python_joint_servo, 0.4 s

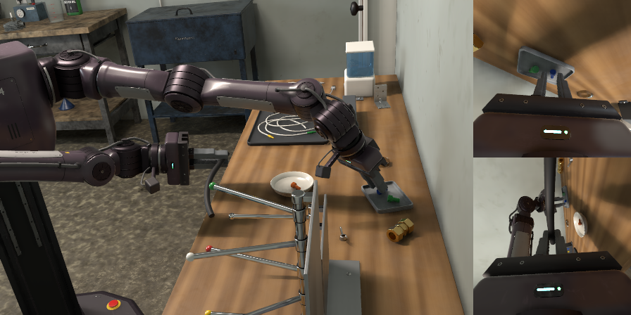R joints 88 -17 -112 78 11 -37 16, 452 399 136, 52 85 -13, -18 -4 -98, 11. L joints 77 40 -31 12 -36 -62 96, 639 679 32, 12 48 -87, -99 12 -8, 20. Torso joints 601. Camera 1297 -63 612, -77 45 -44, 55 83 -11
right.servo_j([1.532, -0.299, -1.962, 1.362, 0.194, -0.643, 0.273])
right.gripper.move(0.011)
left.servo_j([1.340, 0.691, -0.542, 0.215, -0.631, -1.085, 1.674])
left.gripper.move(0.020)
torso.move(0.601)

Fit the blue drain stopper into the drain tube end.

right.servo_j([1.533, -0.299, -1.961, 1.362, 0.194, -0.643, 0.273])
right.gripper.move(0.000)
left.servo_j([1.335, 0.661, -0.478, 0.152, -0.454, -1.073, 1.494])
